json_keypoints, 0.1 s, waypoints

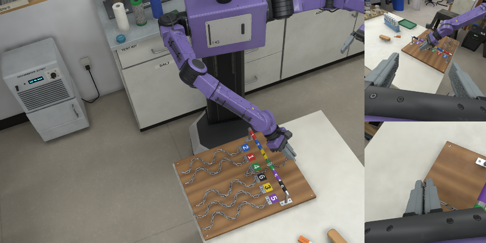R 627 151 89, 41 50 -76, 77 -64 0, 7. L 392 454 364, 57 -74 -35, -80 -60 -1, 94. Camera 1526 -239 1571, -62 -2 -78, 13 98 -12
{"right": {"points": [578.2, 91.9, 180.5, 617.0, 160.1, 88.8, 637.8, 142.8, 88.7]}, "left": {"points": [323.4, 543.1, 405.7, 346.1, 419.3, 363.1, 437.0, 488.1, 364.5]}}

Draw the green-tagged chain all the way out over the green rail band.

{"right": {"points": [577.3, 86.5, 195.1, 618.9, 153.0, 103.7, 634.4, 140.3, 103.7]}, "left": {"points": [323.2, 542.9, 405.9, 345.9, 419.1, 363.3, 436.9, 487.9, 364.7]}}
